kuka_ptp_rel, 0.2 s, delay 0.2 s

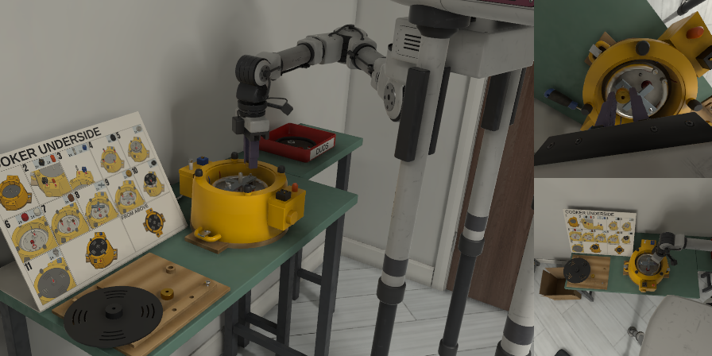R joints 31 96 -89 131 -84 87 -150, 534 208 914, 0 0 -100, -94 33 0, 24. Torso joints 634. Base. Camera -461 1044 1447, 68 -61 -41, -65 -76 4

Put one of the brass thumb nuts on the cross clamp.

PTP_REL {A1 -0.09, A2 -0.50, A3 -1.24, A4 0.07, A5 -1.23, A6 -0.52, A7 -0.12}
GRIP(0.0)
